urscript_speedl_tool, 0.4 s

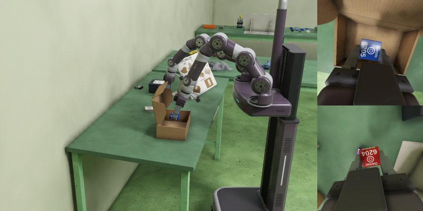R 66 893 2451, -17 98 5, 31 0 95, 50. L 101 847 1936, -34 94 6, 19 0 98, 55. Base. Camera 965, 0 38 93, 100 0 0

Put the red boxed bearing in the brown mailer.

speedl(in_tool([0.001, 0.000, 0.001, 0.00, 0.00, 0.00]), a=5) # right
rq_move(128) # right
speedl(in_tool([-0.053, -0.001, 0.144, 0.00, 0.00, 0.00]), a=5) # left
rq_move(114) # left
set_base([0.000, 0.000, 0.000])
